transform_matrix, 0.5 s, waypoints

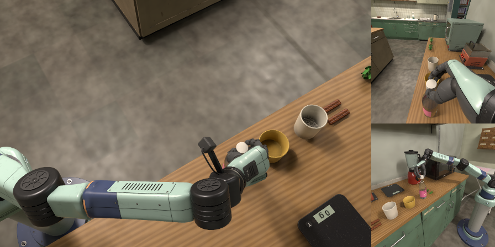R 653 -421 212, 26 54 -80, 96 -26 13, 24, tips 15 26 124, 24 65 126, 6 65 125, -10 42 56, -22 41 51. Camera 371 -620 1019, 22 37 -90, 85 -53 0
matrix: 0.136 0.956 0.258 0.653 0.803 -0.259 0.536 -0.421 0.580 0.135 -0.803 0.212; gripper: 0.024; thumb: 0.015 0.026 0.124; index: 0.024 0.065 0.126; middle: 0.006 0.065 0.125; ring: -0.010 0.042 0.056; little: -0.022 0.041 0.051

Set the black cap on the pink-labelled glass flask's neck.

matrix: 0.127 0.959 0.254 0.654 0.805 -0.250 0.539 -0.419 0.580 0.136 -0.803 0.201; gripper: 0.009; thumb: 0.016 0.036 0.122; index: 0.023 0.059 0.124; middle: 0.006 0.060 0.124; ring: -0.011 0.042 0.056; little: -0.021 0.041 0.051
